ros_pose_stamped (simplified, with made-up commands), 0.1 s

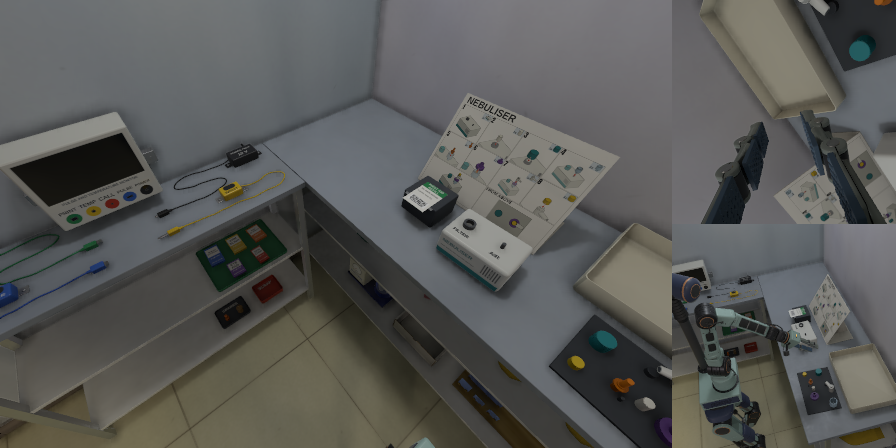R 542 22 285, 75 0 -66, -63 32 -71, 40. Head 53 49. Camera -33 197 689, 40 53 -75, 80 -61 0
pose: {position: {x: 0.5416, y: 0.0219, z: 0.2846}, orientation: {x: -0.534, y: 0.740, z: -0.240, w: 0.332}}
gripper: {position: 0.0396}
head: {pan: 0.920, tilt: 0.849}

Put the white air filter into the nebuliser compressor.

pose: {position: {x: 0.5379, y: 0.0122, z: 0.2516}, orientation: {x: -0.610, y: 0.710, z: -0.236, w: 0.262}}
